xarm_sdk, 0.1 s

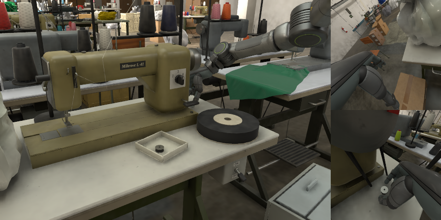R 505 -729 21, 11 40 -91, 96 -27 0, 26, tips 18 26 148, 18 86 150, 8 52 88, -12 48 79, -26 47 71. L 728 265 227, 0 0 -100, -100 0 0, 114, tips 18 13 147, 25 -124 148, 5 -124 149, -15 -125 145, -33 -123 122. Camera 372 301 403, 19 -91 -37, -98 -21 1
right.set_servo_cartesian([505.3, -728.8, 20.6, 179.9, -24.5, 74.6])
right.set_gripper_position(190)
right.move_thumb(17.6, 25.6, 147.8)
right.move_index(18.0, 85.6, 149.5)
right.move_middle(7.8, 52.3, 88.0)
right.move_ring(-11.8, 47.8, 78.5)
right.move_little(-25.5, 46.5, 71.1)
left.set_servo_cartesian([728.5, 264.7, 227.1, 179.9, 0.1, -90.0])
left.set_gripper_position(850)
left.move_thumb(17.9, 12.6, 147.0)
left.move_index(25.1, -124.1, 148.4)
left.move_middle(4.8, -124.5, 149.1)
left.move_ring(-15.0, -125.3, 144.6)
left.move_little(-33.4, -123.0, 122.4)

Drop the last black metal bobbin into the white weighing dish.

right.set_servo_cartesian([505.5, -729.3, 16.8, 180.1, -24.6, 74.0])
right.move_thumb(17.8, 25.5, 147.8)
right.move_index(17.9, 85.7, 149.5)
right.move_middle(7.7, 52.3, 88.1)
right.move_ring(-11.8, 47.8, 78.1)
right.move_little(-25.0, 46.6, 70.5)
left.set_servo_cartesian([728.5, 264.9, 227.0, 179.9, 0.0, -90.0])
